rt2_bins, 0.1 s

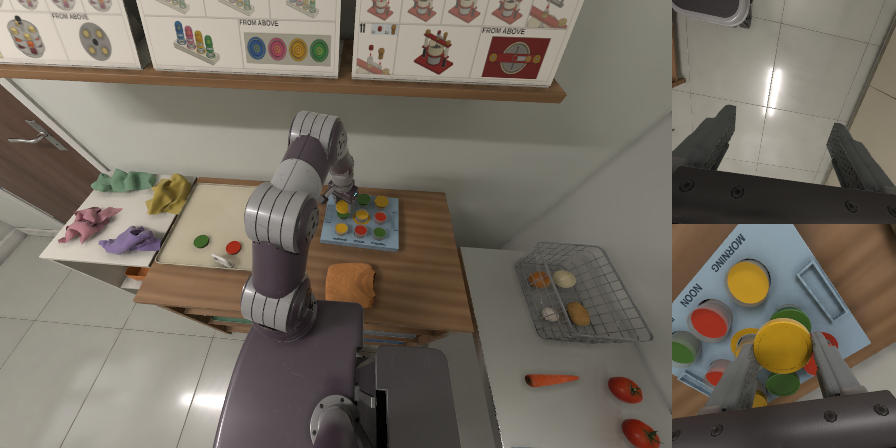R -47 -621 124, -6 -11 -99, 83 -55 1, 56. L 322 432 192, 0 0 -100, 0 100 0, 94. Base. Head -86 57. Camera -55 -71 844, 4 -54 -84, -100 -7 0

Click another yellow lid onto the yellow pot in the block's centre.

0 114 127 128 127 129 118 135 128 128 128 128 128 128 0 128 128 128 128 128
